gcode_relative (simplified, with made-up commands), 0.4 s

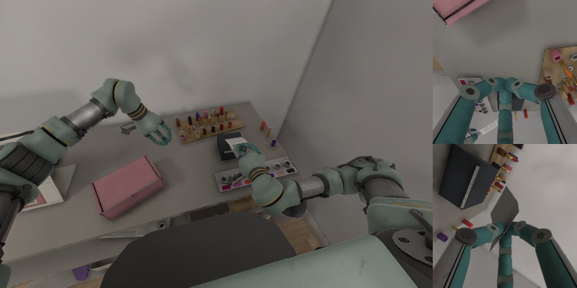R 471 -203 185, 96 -2 -29, 29 -1 96, 0, tips 0 -9 147, 6 5 147, -6 4 147. L 582 77 178, 0 -34 -94, 87 47 -17, 0, tips 0 9 146, 6 -3 147, -7 -3 147. Base. Head -13 49. Camera 101 -19 666, 64 -15 -75, -23 -97 0

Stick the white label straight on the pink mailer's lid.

T1 G91 G1 X0.3 Y0.2 Z-0.2 A0.0 B0.0 C0.0 S0.0
T2 G91 G1 X0.2 Y-0.1 Z-0.1
M100 (base) 6.8 -6.6 8.8
